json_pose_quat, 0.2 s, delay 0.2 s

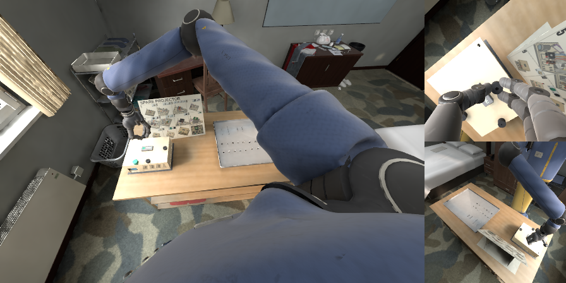R 817 115 966, -1 0 -100, 51 -86 0, 11, tips 0 -17 175, 15 17 177, -15 16 177. Base. Head -26 53. Camera 126 -34 1649, 54 -26 -80, -43 -90 0
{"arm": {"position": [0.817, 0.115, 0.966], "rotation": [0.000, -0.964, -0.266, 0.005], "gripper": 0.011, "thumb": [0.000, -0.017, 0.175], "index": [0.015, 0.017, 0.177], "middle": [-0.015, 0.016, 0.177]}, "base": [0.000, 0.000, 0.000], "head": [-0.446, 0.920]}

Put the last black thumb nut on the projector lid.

{"arm": {"position": [0.856, 0.189, 0.968], "rotation": [0.000, -0.914, -0.406, -0.001], "gripper": 0.000, "thumb": [0.000, 0.004, 0.166], "index": [0.015, -0.001, 0.171], "middle": [-0.015, -0.002, 0.170]}}
